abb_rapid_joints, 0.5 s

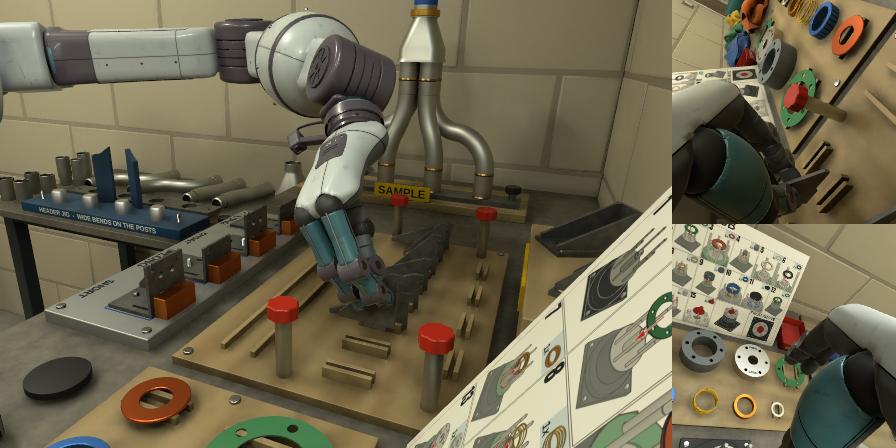R joints 136 34 -72 101 71 -97 63, 774 -60 322, 0 0 -100, 100 -1 0, 119, tips 21 -14 152, 30 130 154, 6 130 155. L joints -48 118 79 87 113 -39 -64, 884 371 72, 47 9 -88, -33 94 -8, 0, tips 22 -48 152, 31 -66 154, 6 -67 154. Torso joints 325. Base. Camera 1164 32 295, -66 68 -33, 71 70 2
T_ROB_R: MoveAbsJ [136.3,34.2,-72.0,100.6,70.5,-97.2,62.5], vmax, fine, tool0;
T_ROB_R: g_MoveTo 119.0;
T_ROB_R: Set_thumb [21.3,-13.6,151.9];
T_ROB_R: Set_index [29.9,129.6,153.6];
T_ROB_R: Set_middle [5.7,130.3,154.5];
T_ROB_L: MoveAbsJ [-48.1,117.8,78.6,87.4,113.3,-39.2,-64.3], vmax, fine, tool0;
T_ROB_L: g_MoveTo 0.0;
T_ROB_L: Set_thumb [22.0,-48.0,152.3];
T_ROB_L: Set_index [31.0,-66.4,153.9];
T_ROB_L: Set_middle [6.1,-66.9,154.2];
Set_torso [325.0];
Set_base [0.0,0.0,0.0];

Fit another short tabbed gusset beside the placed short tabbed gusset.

T_ROB_R: MoveAbsJ [136.4,34.3,-72.0,100.7,70.6,-97.2,62.6], vmax, fine, tool0;
T_ROB_L: MoveAbsJ [-46.4,116.7,77.8,90.2,111.7,-39.3,-61.6], vmax, fine, tool0;
T_ROB_L: Set_thumb [23.7,-69.0,144.2];
T_ROB_L: Set_index [29.1,-53.4,148.2];
T_ROB_L: Set_middle [5.9,-59.3,150.4];
Set_base [0.1,0.1,0.0];
